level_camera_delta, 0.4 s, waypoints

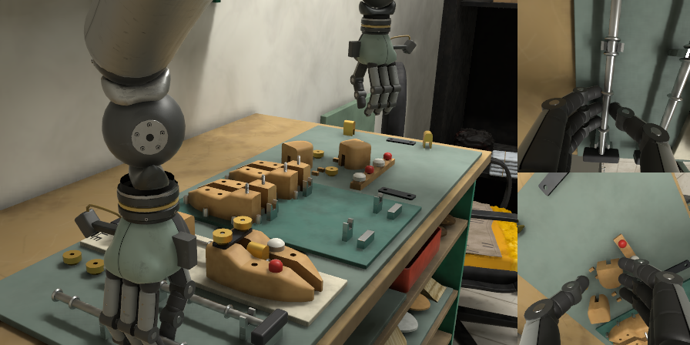R 235 283 1201, -1 100 0, 42 0 -91, 38, tips 0 -29 145, 23 28 147, 0 27 147, -23 28 147. L -106 382 530, 0 100 0, 53 0 85, 5, tips 0 15 145, 23 -11 147, 0 -8 147, -23 -8 147. Base. Camera 1320, 0 34 94, 100 -1 0

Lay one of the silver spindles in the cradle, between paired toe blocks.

R500500500500500500501t500499500i500500500m500500500r500500500 L506454509500500500495t500480491i500512495m500510495r500509495 B500500500
